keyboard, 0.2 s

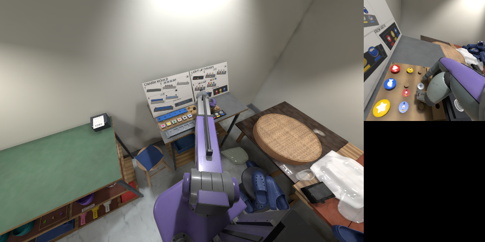R 259 777 830, -2 94 33, 100 0 6, 13, tips 15 25 122, 15 70 123, 6 36 86, -8 31 78, -18 32 71. Base. Head -31 50. Camera 814, 0 77 64, 100 0 0

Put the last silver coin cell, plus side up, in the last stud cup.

> f6 x1
